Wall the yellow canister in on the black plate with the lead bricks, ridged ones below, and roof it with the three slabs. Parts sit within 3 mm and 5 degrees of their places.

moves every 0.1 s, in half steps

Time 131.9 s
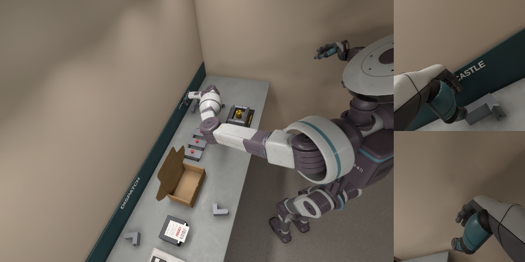C550 R664709552432555549558500581042t522527653i534590654m509589654e779664441 L442776546462592511589539476044t521475653i533410655m509410655e485711420

hold
hold
hold
hold
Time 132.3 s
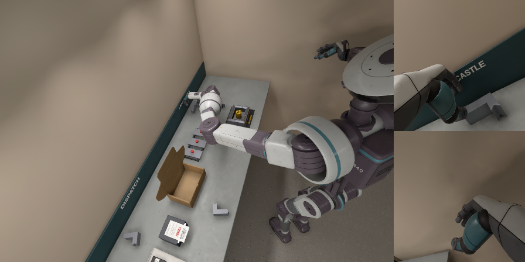C550 R664709552432555549558500581042t522527653i534590654m509589654e779664441 L442776546462592511589540476044t521475653i533410655m509410655e485711420

L507504517
L513510532
L518524540498500501500
L516538535e548508543
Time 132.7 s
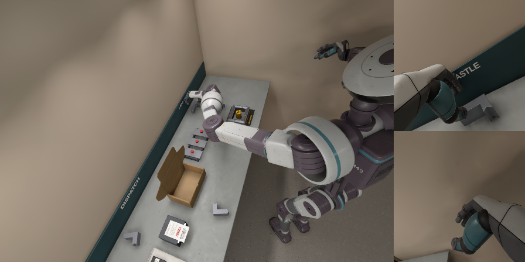C550 R664709551432555549558500581042t522527653i534590654m509589654e779664441 L443778551462592511589539476044t521475653i533410655m509410655e490712426

L511548522
L503548507
L499544498
L499532498
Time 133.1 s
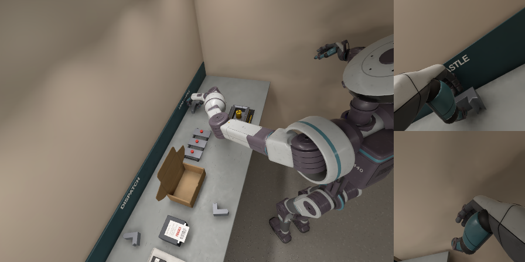C550 R664709551432555549558500581042t522527653i534590654m509589654e779664441 L445789554462592510589539475044t521475653i533410655m509410655e497715431

L498514501
L502508499
hold
Lt500498500i500503500m500503500
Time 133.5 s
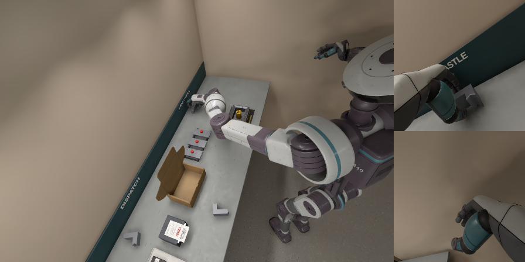C550 R664709552432554549558500581042t522527653i534590654m509589654e779664441 L445791554462592510588540475044t521475653i533410655m509410655e498716431

Lt500495500i500506500m500506500
hold
Lt500496500i500506500m500506500
Lt500496500i500506500m500506500
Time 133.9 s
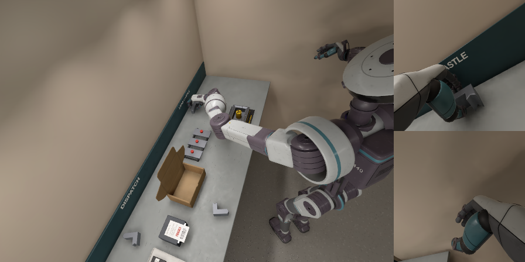C550 R664709551432554549558500581042t522527653i534590654m509589654e779664441 L445791554462592510588540475034t521470653i533416655m509416655e498716431

Li500506500m500506500
Lt500496500i500506499m500501499
Lt500496500i500501499
Lt500496500
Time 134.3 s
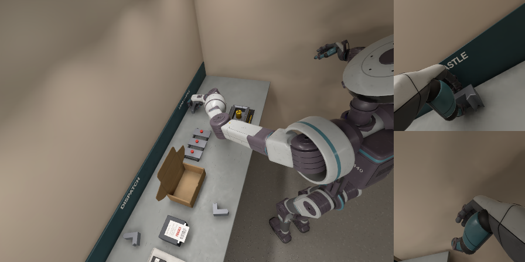C550 R664709551432555549558500581042t522527653i534590654m509589654e779664441 L444791554462592510588540476026t521467653i534420655m510419655e498716431

Lt500495499i499504499m499504499
Lt502483495i498512497m499511496
Lt503472490i498518495m499517494
Lt503469488i498519494m499518493
Lt503469488i498519494
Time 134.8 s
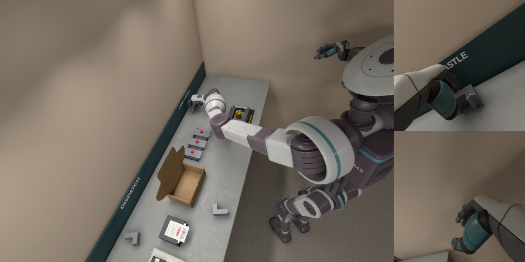C550 R664709551432555549558500581042t522527653i534590654m509589654e779664441 L445791554462592510589539475021t522463653i534421654m509421654e498716431

L501496502
L501494502
L503494501
L503492501
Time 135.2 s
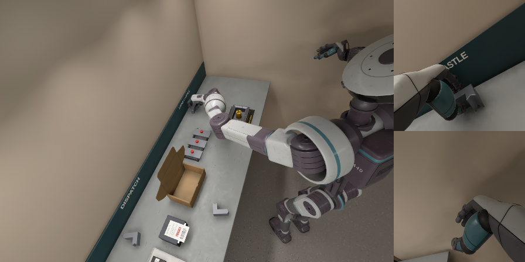C550 R664709552432555549558500581042t522527653i534590654m509589654e779664441 L444791554462592510589539476021t521463653i534422655m509421654e498716431

hold
L502492499
hold
hold
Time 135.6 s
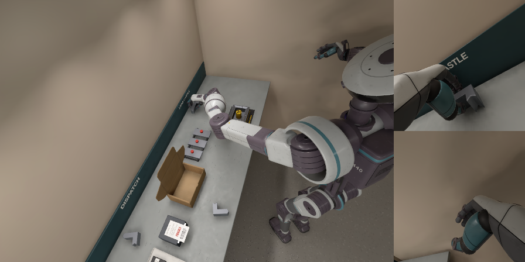C550 R664709552432554549558500581042t522527653i534590654m509589654e779664440 L444790554462592510589539475021t521464653i534423654m509422654e498716431

hold
L507494497
L513494495
L524496490
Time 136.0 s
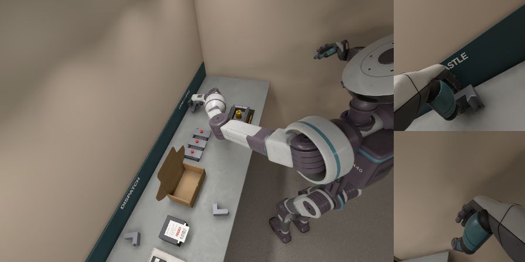C550 R664709552432555549558500581042t522527653i534590654m509589654e779664440 L446790554462592510589539476021t521464653i534423654m509422654e497716430

L531496485
L535496486
L537498485
L530498490e491498493
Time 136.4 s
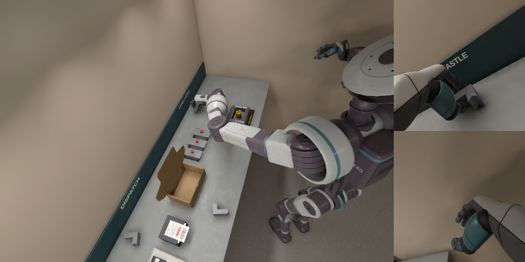C550 R664709552432555549558500581042t522527653i534590654m509589654e779664441 L452790551462592511589540476020t522463652i534422655m509422654e495717427

L523498493
L514502497
L508504499
hold
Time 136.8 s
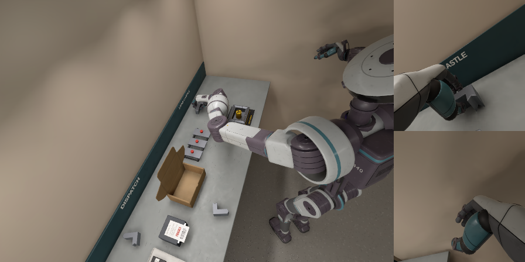C550 R664709551432555549558500581042t522527653i534590654m509589654e779664441 L454790551462592511589540476020t522463652i534422655m509422654e495717427

hold
hold
L500500500500500500500
hold
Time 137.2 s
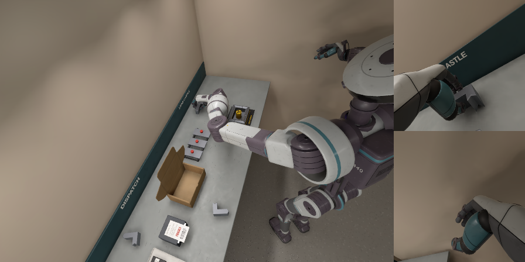C550 R664709551432555549558500581042t522527653i534590654m509589654e779664441 L454790551463592510589539476020t522463652i534422655m509422654e495717427

hold
hold
L500500500500500500500
hold
hold
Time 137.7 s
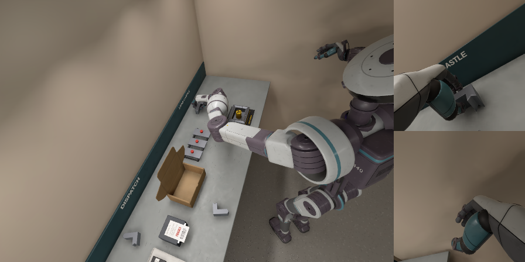C550 R664709551432555549558500581042t522527653i534590654m509589654e779664441 L454790551464593510589538476020t522463652i534422655m509422654e495717427

hold
Lt503471490m499515493
Lt501486496i498509497m499507497
Lt500501500i500500501m500501500
Li500499500m500499500
Lt500501500
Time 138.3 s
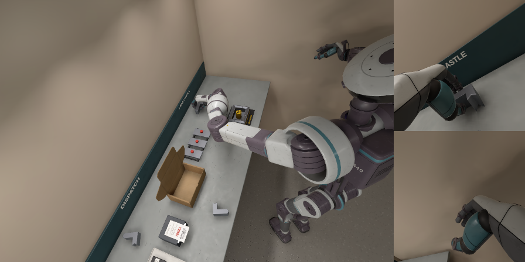C550 R664709552432555549558500581042t522527653i534590654m509589654e779664441 L454790551463592510589538476025t522464652i534419656m510419655e495717427

Lt500501500i500500499m500500499
Lt500502500i500500499m500500499
Lt500506500i500496499m500496499
Lt500509500i499492499m499492499
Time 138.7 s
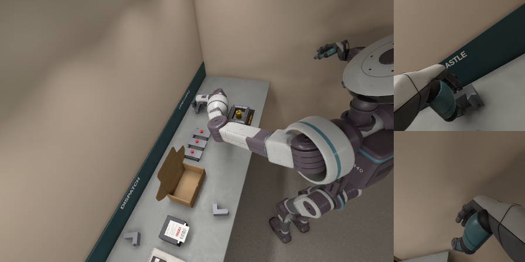C550 R664709551432554549558500581042t522527653i534590654m509589654e779664441 L454790551463592510589538475031t522468652i534416654m510416654e495717427

Lt500506500i499492499m499492499
Lt500503501i499496500m500496500
hold
Li500501501m500501501
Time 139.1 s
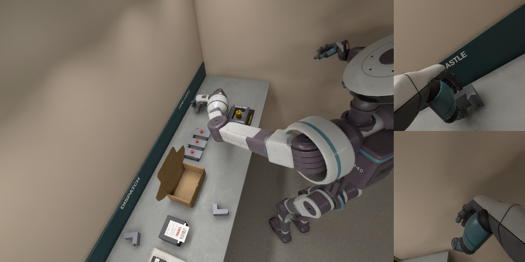C550 R664709551432555549558500581042t522527653i534590654m509589654e779664440 L454790551463592510589539475041t521473653i533411654m509411654e495717427

hold
Li500501500
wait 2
L502492499501500502500
L502484499
L502474499
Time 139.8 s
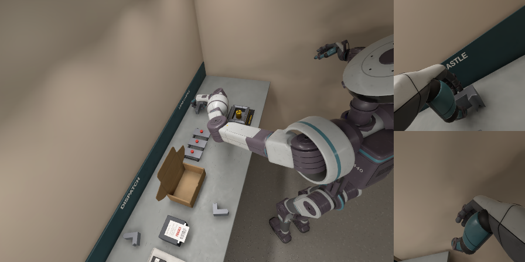C550 R664709552432554549558500581042t522527653i534590654m509589654e779664441 L454789550462592511589539476041t521473653i533412654m509411655e494717427

L502466499
L502458499
L499454498t500501500i500498500m500499500
L497458497506502493500t500502500m500498500
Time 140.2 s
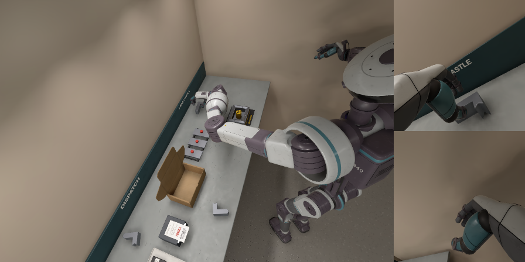C550 R664709551432554549558500581042t522527653i534590654m509589654e779664440 L454780550462592511589540476041t521473653i533411654m509411655e491714425

L495466493514504486500e460484464
L492478486522504478500
L490486480526504474500
L488494477527506472500
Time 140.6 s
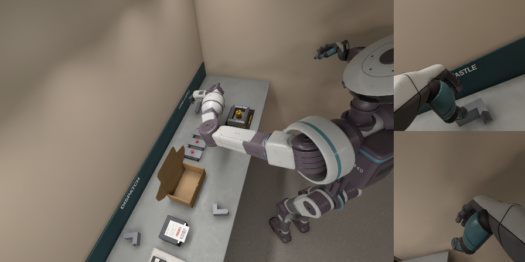C550 R664709551432554549558500581042t522527653i534590654m509589654e779664440 L453775548474594525593531478044t521474653i533410654m509409655e482712415

L490498476528506474500
L491500478528506474500
L491504478526506472500e464506432
L488504477526506472500e467504434
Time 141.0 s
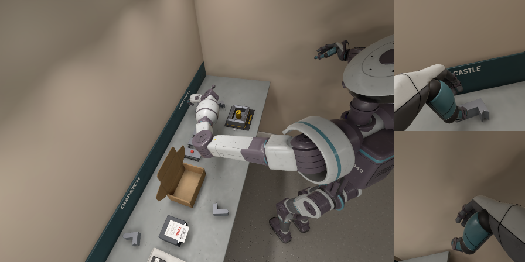C550 R664709551432554549558500581042t522527653i534590654m509589654e779664440 L452775544493590543596518479044t521474653i533410654m509409655e474715401

L488504477528506474500e471508432
L488510477528506474500
L489510478528506474500
L489508478526506474500
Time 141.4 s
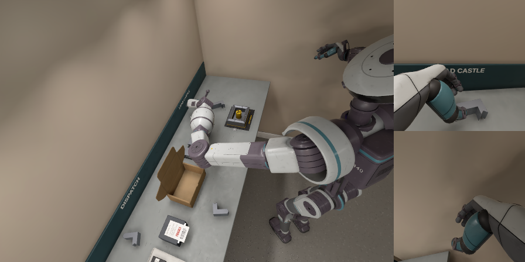C550 R664709551432554549558500581042t522527653i534590654m509589654e779664440 L451775541511579560597504477044t521474653i533410654m509409655e469717387

L491510478523506478500
L490510476519504482500
L492510475512502487500
L496506484506502493500
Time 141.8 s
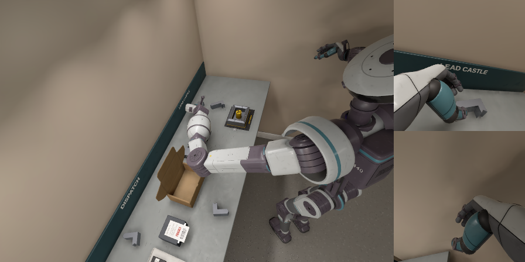C550 R664709551432554549558500581042t522527653i534590654m509589654e779664440 L450776536522568570596495474044t521474653i533410654m509409655e467719378

L498504494
hold
hold
hold
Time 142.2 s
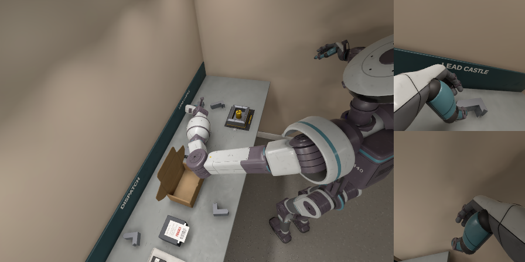C550 R664709552432554549558500581042t522527653i534590654m509589654e779664441 L450777535523567570596494474044t521474653i533410654m509409655e467719377

hold
L501504519502498499500
L504512537e516508539
L510526552500498500500
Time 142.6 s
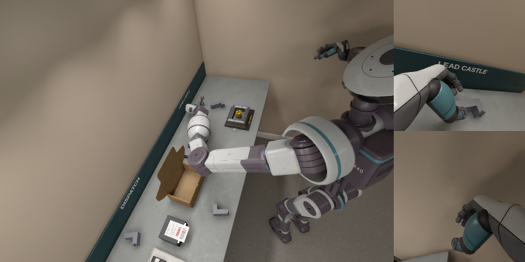C550 R664709551432555549558500581042t522527653i534590654m509589654e779664441 L450778540523567571596494474044t521474653i533410654m509409655e469720381

L509538555500496500500
L512548545499496498500
L510546535
L508536525
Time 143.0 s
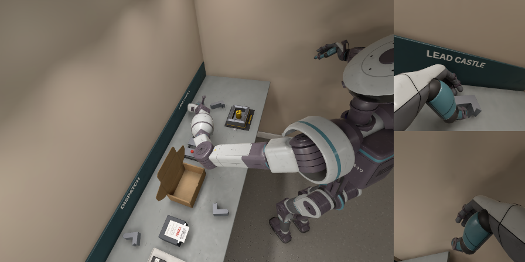C550 R664709552432555549558500581042t522527653i534590654m509589654e779664441 L452788549523567571597493476044t521474653i533410654m509409655e475725391

L507530519
L504518509
hold
hold
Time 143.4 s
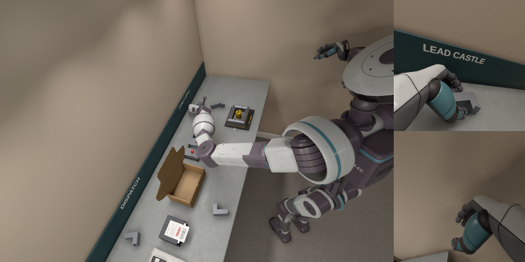C550 R664709552432554549558500581042t522527653i534590654m509589654e779664441 L453791551522567571597493476044t521474653i533410654m509409655e478728395

Lt500497500i500501500m500503500
Lt500494500i500505500m500506500
L500500500t500494500
Lt500495500i500505500m500506500
Lt500495500i500505500m500506500
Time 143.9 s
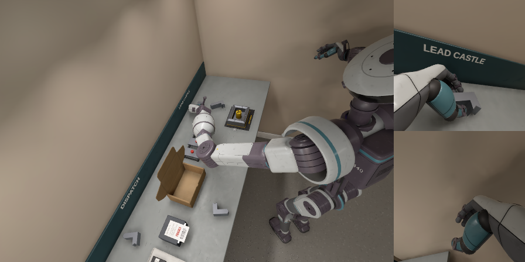C550 R664709551432554549558500581042t522527653i534590654m509589654e779664441 L452791551522567571597493476033t522468653i533415654m509416655e478728395

Lt500496500i500505500m500506500
Lt500496500i500505500m500506500
Lt500495500i500505500m500501499
Lt500495500i500505500
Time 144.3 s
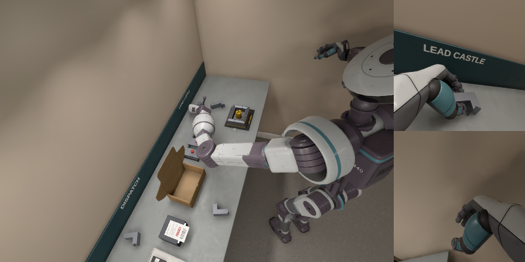C550 R664709551432554549558500581042t522527653i534590654m509589654e779664441 L452791551522567571597493476023t522464654i533421655m509420655e478728395

Lt500500499i500505500m500500499
Lt500493498i500503499m500505499
Lt502480494i499509497m499511497
Lt503468489i498514495m499516494
Lt504465487i497516494m499517493
Li497516494m499518493
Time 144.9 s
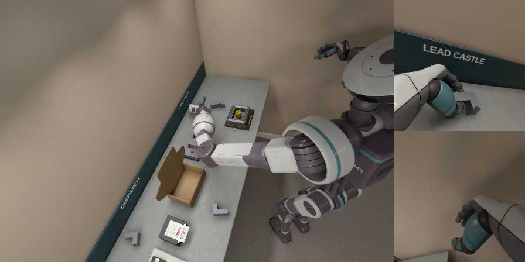C550 R664709551432554549558500581042t522527653i534590654m509589654e779664441 L453791551522567571597493476019t521461653i533423654m509421655e478728395

Li497517494
L500498500
L500496500
hold
L500494500
L500492500
L500490500
L500488500
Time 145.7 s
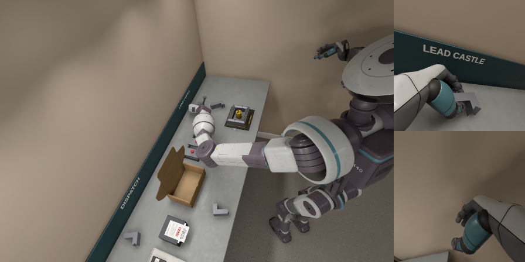C550 R664709552432555549558500581042t522527653i534590654m509589654e779664440 L452790551522567571597493476019t521462653i533423654m509422655e478728395

L500484500e493490499
L502482499e493488499
L501484497e495492498
Le497496497
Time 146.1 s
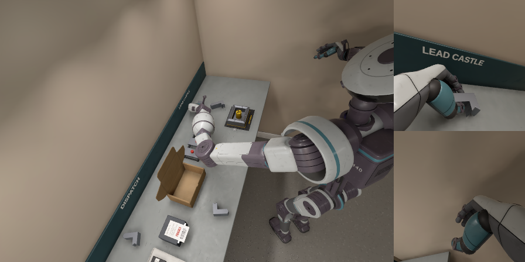C550 R663709552432554549558500581042t522527653i534590654m509589654e779663440 L452789552522567571597493476019t519462653i533424654m509421655e477726395

Lt508466486i499515494m499518491
L502488495
L500484496
hold
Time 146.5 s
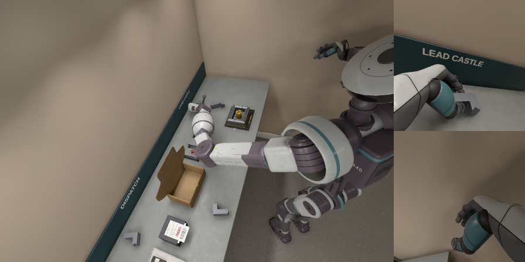C550 R663709552432554549558500581042t522527653i534590654m509589654e779663440 L452788552522567571597493476019t519462653i534424654m509421655e477726394

hold
hold
L502494495
L504494494
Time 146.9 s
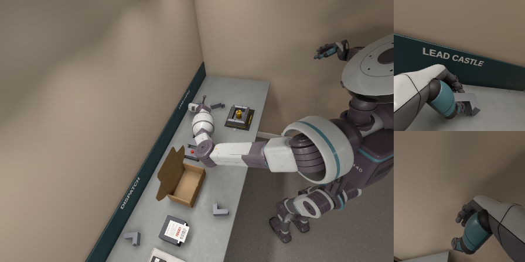C550 R663709552432555549558500581042t522527653i534590654m509589654e779663440 L452788551522567571597493476019t519462653i534424654m509421655e477726394

Lt509466487
L502492495
hold
hold
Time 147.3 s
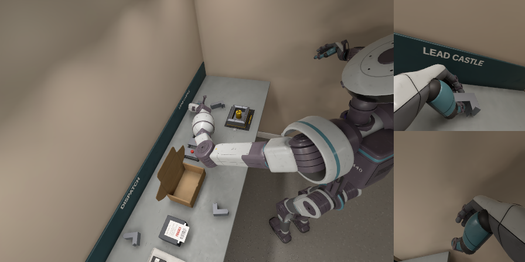C550 R664709552432555549558500581042t522527653i534590654m509589654e779664440 L453788551522567571597493476019t520462653i534424654m509421655e477726394

L500480496
L502466495
L504450494
L512444491e485478489
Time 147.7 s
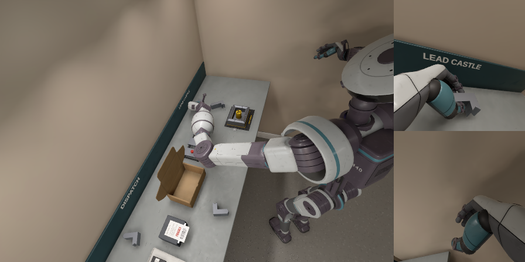C550 R663709552432555549558500581042t522527653i534590654m509589654e779663440 L453782551522567571597493476019t520462653i534424654m509421655e475725393

L531444485e483480483
L553446481502504499500t509465486i497516494e482486477
L577458471499506498500e484496472
L588464467499506498500e486500471
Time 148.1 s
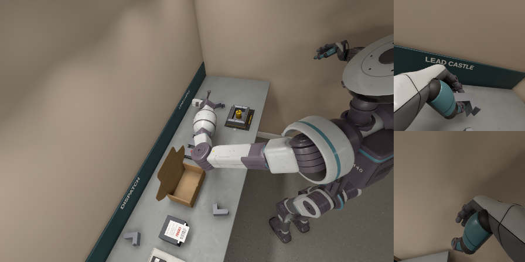C550 R663709552432555549558500581042t522527653i534590654m509589654e779664441 L465774547524567570596493474019t520462653i533423654m509421655e473723388

L597464468502506499500e490502474
L600472464500506500500e493504477
L604478463499508498500e497508482
L604478465501508497500e498508486
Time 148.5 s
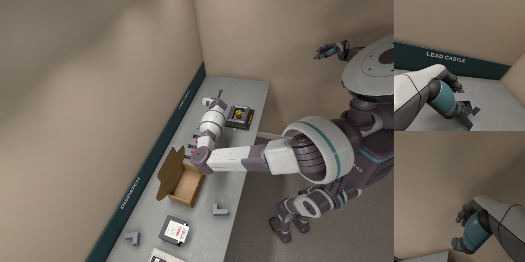C550 R664709552432555549558500581042t522527653i534590654m509589654e779664440 L486770541526567570595493470019t520462653i533423654m509422655e472724383

L604480465502508499500t510465486e500510489
L602484463500508500500e504512494
L594482466e506510498
L584478473501506497500e507508501
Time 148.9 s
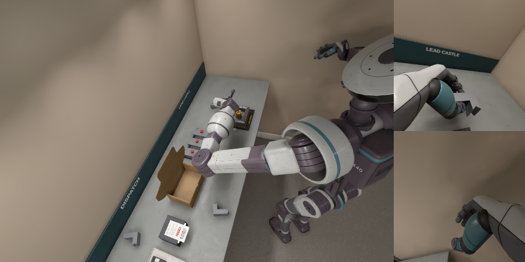C550 R664709552432554549558500581042t522527653i534590654m509589654e779664440 L506767535529567569594494467019t521462653i533423654m509422655e472727381

L574484475499506498500e505508502
L564488477499506498500e506510504
L551484482e506506504
L540484486e506504504
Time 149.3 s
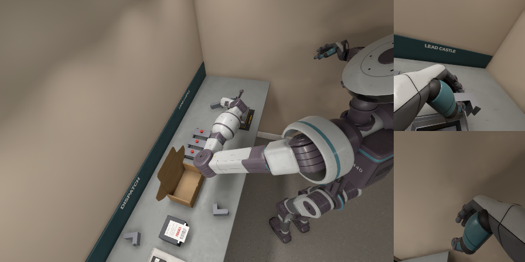C550 R664709552432555549558500581042t522527653i534590654m509589654e779664441 L519767531531567568593493464019t521462653i533423654m509422655e474730382

L522486489e501500504
Le498498501
hold
hold
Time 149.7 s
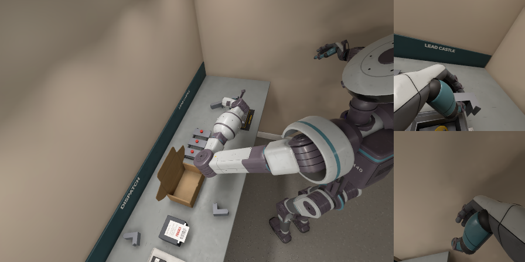C550 R664709552432555549558500581042t522527653i534590654m509589654e779664441 L520766530531567568593493464019t521462653i533423654m509422655e474730382

hold
hold
hold
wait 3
L499488498
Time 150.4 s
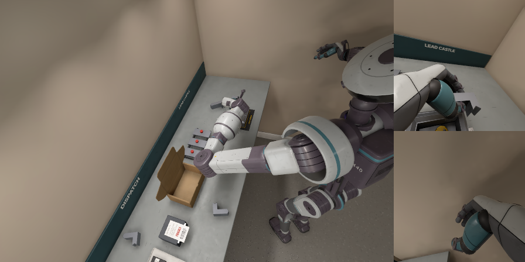C550 R664709552432555549558500581042t522527653i534590654m509589654e779664441 L520766530531567568593493464019t521462653i533423654m509422655e474730382

hold
hold
hold
L501502491501500502500
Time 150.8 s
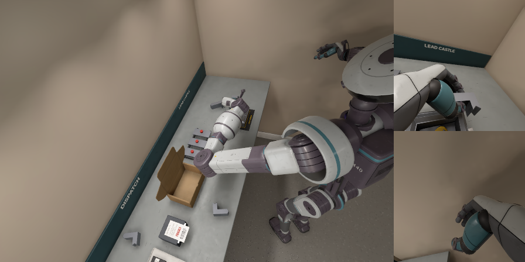C550 R664709552432555549558500581042t522527653i534590654m509589654e779664441 L520766530532567568593493464019t521462653i533423654m509422655e474730383

L500512485
L504520483501498502500
L503518486e503508492
L504514490502500499500e501504493
